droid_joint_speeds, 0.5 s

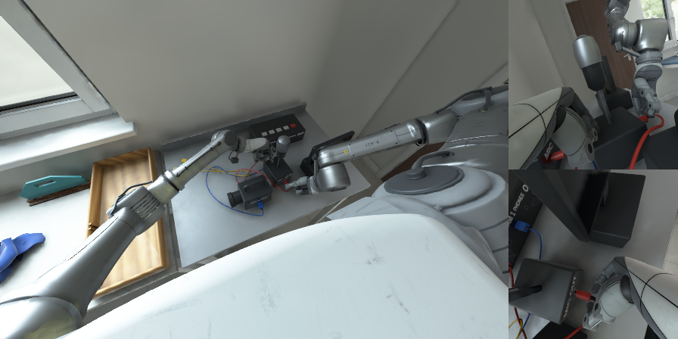R joints 33 82 -82 129 -152 41 7, 359 -287 37, 40 71 -58, 4 -64 -77, 8, tips 17 33 122, 18 69 124, 7 47 79, -11 44 70. L joints 48 5 -58 77 91 -47 -34, 487 -261 81, -32 -41 -86, -6 91 -41, 0, tips 23 -48 87, 19 -52 134, 7 -47 80, -11 -43 72. Torso joints 812. Base. Head -23 58. Camera 115 -27 696, 49 -20 -85, -38 -92 0

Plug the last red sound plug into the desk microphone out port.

[0.00, 0.00, 0.00, 0.00, 0.00, 0.00, 0.00, 1.00, 0.004, 0.014, 0.001, 0.002, -0.015, 0.001, 0.000, 0.000, 0.000, 0.000, 0.000, 0.000, 0.00, 0.00, 0.00, 0.00, 0.00, 0.00, 0.00, 1.00, 0.000, 0.000, 0.000, 0.000, -0.003, 0.000, 0.000, 0.000, 0.000, 0.000, 0.000, 0.000, 0.000, 0.000, 0.000, 0.000, 0.00, 0.00]
